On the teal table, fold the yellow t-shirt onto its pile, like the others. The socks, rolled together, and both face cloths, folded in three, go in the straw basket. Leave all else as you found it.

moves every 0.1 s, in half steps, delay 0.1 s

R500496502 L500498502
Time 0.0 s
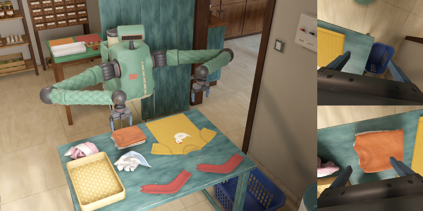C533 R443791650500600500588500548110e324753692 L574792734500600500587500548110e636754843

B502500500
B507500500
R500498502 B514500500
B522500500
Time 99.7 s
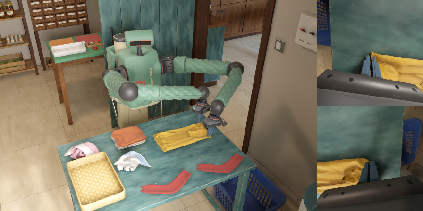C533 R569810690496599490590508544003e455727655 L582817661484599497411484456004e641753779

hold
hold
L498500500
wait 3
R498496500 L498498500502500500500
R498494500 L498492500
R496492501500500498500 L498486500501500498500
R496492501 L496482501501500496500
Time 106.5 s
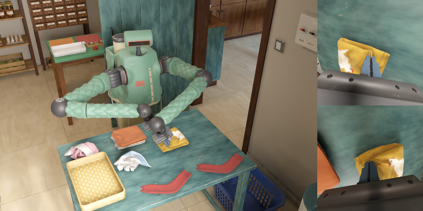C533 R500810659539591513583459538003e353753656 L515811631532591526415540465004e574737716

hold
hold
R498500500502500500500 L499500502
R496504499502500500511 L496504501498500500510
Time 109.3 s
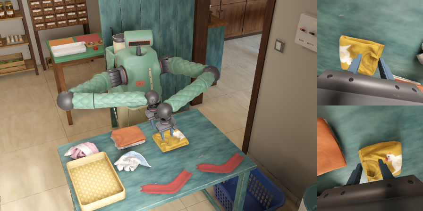C533 R500795659515599500590486542047e365739654 L515796631508599513410513459048e586734723

R551490524495500512500e580474480 L549492525494498510500e551514531
R552492526494500510504e578478483 L549492525494500510504e551518531
R552494526494500510500e579482485 L549494525494500510500e551522533
R549496523494502510503e577482487 L547494523495500512500e549524533
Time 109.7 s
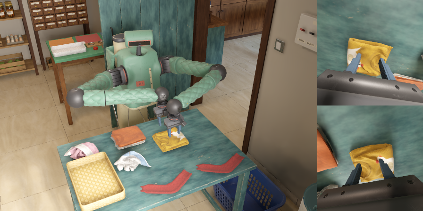C533 R511794664507600496590495542051e380733650 L525794635501600508409505458052e599735731

R547498523494502510500 L547498523495500512500e547524532
R547500523494500510500 L545500522495500512505e545524532
R545504524494500510500 L543504522494500510500
R545506522494500510505 L545506522494500510500
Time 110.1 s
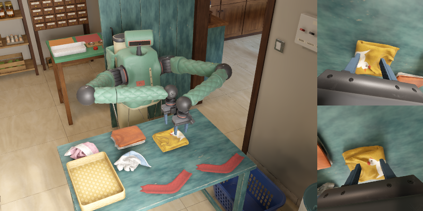C533 R521794668500600492591503542054e396728649 L534795640493600504409495458057e610738740

R545508522494500510500 L544510520494498510500
R542510521494500510500 L540510519494498510503
R533508517496500507500 L529508516496500507500
R522506513497500505500 L522504513497500505500
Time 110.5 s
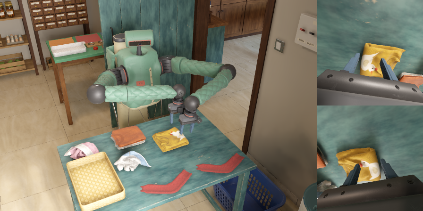C533 R530797673493599488590512541059e413725648 L543797644486599499410487458060e621744750

Le505510503
L503498503500500502500
hold
hold
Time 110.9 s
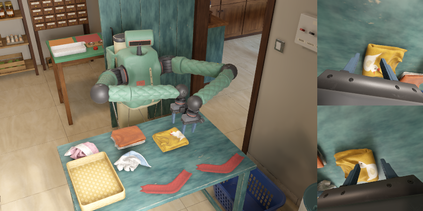C533 R531798673492599488590513541059e415725648 L545798645484599499410486458060e622744751

R500498502
hold
L496498501
hold
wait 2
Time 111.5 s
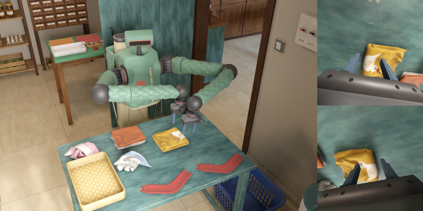C533 R531798673492599488590513541059e415725648 L545798644484599499410486458060e622744751

R498500500 L498500500
R496504499 L496504499500500500497
R493510496 L491512496
R490516492500500500497 L488516495
R488520493 L488518495
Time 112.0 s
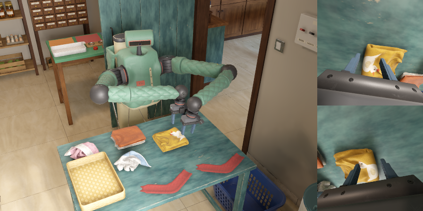C533 R531799672492599488590513541059e414726648 L544799644484599500410486458057e621745750

R488520495498498500500e499514496 L491518496
R493518496e503512497 L493520498
R493520498e503518495 L496522499500498500500
R496522499e502522493 L496522499
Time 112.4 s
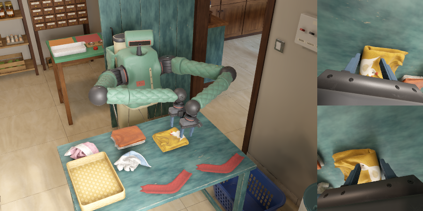C533 R529804671492599487590513542056e413727648 L542804642484599500410486458057e620748748

R496522499e504522493 L496522499
R498524500e509522494 L496524501
R498524500 L499522502
R499522502 L499522502e493516489
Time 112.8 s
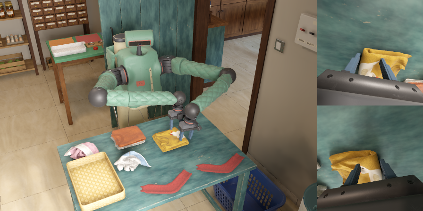C533 R528809670492599487590513542056e412730647 L541810642484599500411486457057e620750747

R499520502 L498518500
R500516502 L499514502
R500510500 L500510502
L500504502
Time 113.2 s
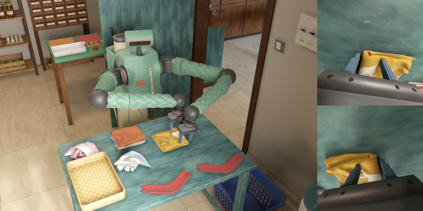C533 R528814670492599487590513542056e413733646 L541814642484599500411486457057e620752747

hold
hold
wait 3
R500500502 L500498502
R499502502 L500500502
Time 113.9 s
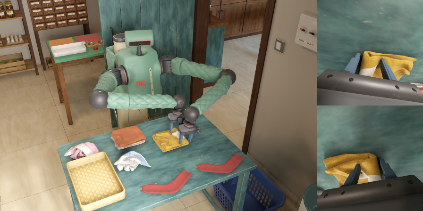C533 R528815670492599487590513542056e413733646 L541815642484599500411486457057e620752747

R499502502 L499504502
R499502502 L499504502
R500504502 L499504502
R500504500 L499502502
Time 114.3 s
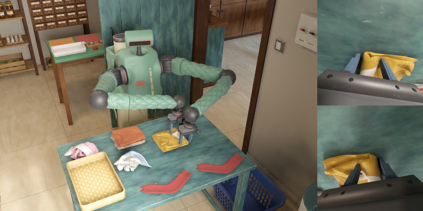C533 R527816670492599487590513542056e413733646 L541816642484599500411486457057e620753747

R500504500
R498504500 L499502502
R498504500500500500496 L499502502500500500495
R496504501 L496502501
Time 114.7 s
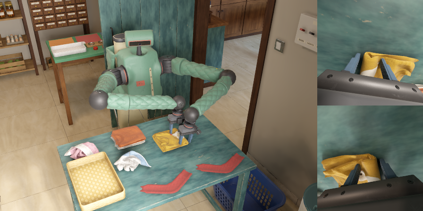C533 R527816670492599487590513542056e413734646 L541816642484599499411486457057e620753747

R494504499500500502492 L496502499500500500491
L494502499
R494502499500500500493 L494502499500500500494
R493502498
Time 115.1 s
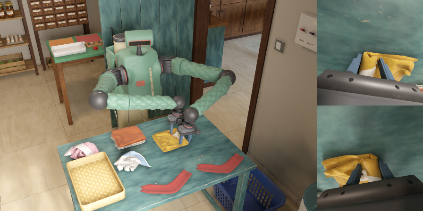C533 R527816669491599488590513542043e412734646 L540816641485599499411486457043e620753746

R493502498500500500497 L496500499500500500496
L494500499
R496502499500500500495 L494502499500500500495
R494502499
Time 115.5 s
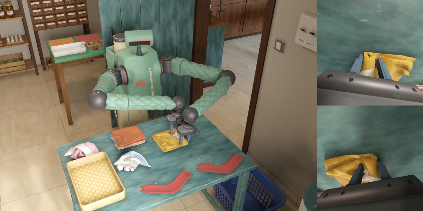C533 R526816669491599488590513542035e411735646 L539816641484599499411486457035e619753746

R494502499500500500496 L496502501500500500496
L496502501
R496502501500500498496 L496502501500500498495
R494502499 L496502501
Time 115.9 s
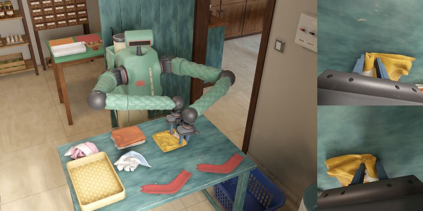C533 R525816668491599487590514542028e410735646 L538816641484599499411485458027e619754745

R494504499500500500494 L496502501502500500496
R496504499 L496502499
R496502501500498500496 L496504499500500500495
R496502501
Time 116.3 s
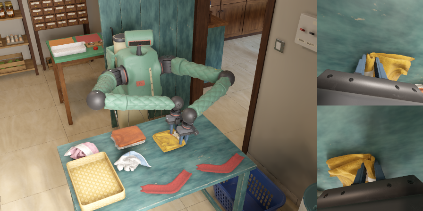C533 R524816668491599487590514541020e409735646 L537816640484599500411485458020e618754744

R496504499500500498494 L496502501500500498494
R496502499 L496502499
R494502499500500500494 L496504499500500500495
R494504499 L496502499
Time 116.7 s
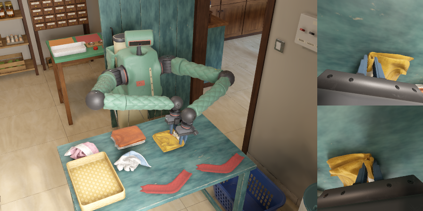C533 R523816667492599487590513542014e408735646 L536816640484599499410485458013e617754744

R494504499500500500494 L496502501500498500495
R494502501 L496504499
R494502501 L496504499
R494504499 L496502499
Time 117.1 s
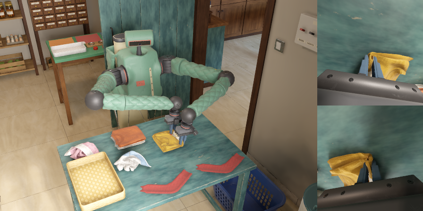C533 R522816667492599487590513542010e407735646 L535816639484599499411485457011e617754743

R494504499500500500495 L496502499500500498495
R496502501
R499502502500500500495 L499502502500500500495
R499502504500500500495 L500502502500500500495
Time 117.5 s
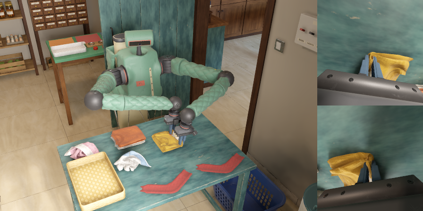C533 R521816667492599487590513542009e406735646 L535816639485599499411486457009e616754743

hold
R499504502
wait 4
R499498502 L500498502
R499494502 L498494500
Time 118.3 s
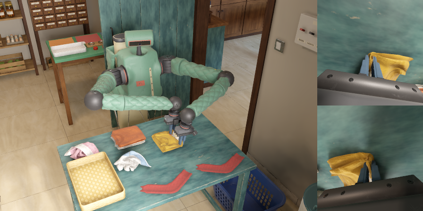C533 R521816667492599487590513542009e406735646 L535816639485599499411486457009e616754743

R499490502 L498490500
R497486503 L498484500501500498500
R495480503501500498500 L498478500
R494476501 L494474499
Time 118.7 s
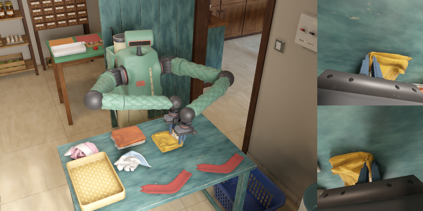C533 R521814666492599488590513542009e405734646 L534814639485599500411487457009e616753742

R494472499501500498500 L494474499501500498500
R496468499 L494470499
R494468499501500498500 L491468498
R492466500 L491464498500502498500e482488484
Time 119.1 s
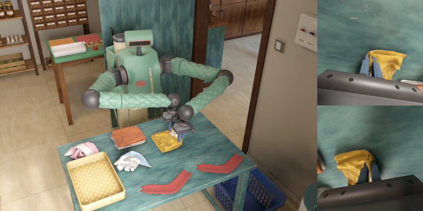C533 R520808666493599489590511542009e402733646 L533809638487599501411488457009e614750741

R487462499501500498500 L489462497501502496500e477478483
R485458498501500498500 L486458495501500496500
R483456496501500496500e477492506 L482456494501500498500
R482456494e477492506 L480454495501500498500
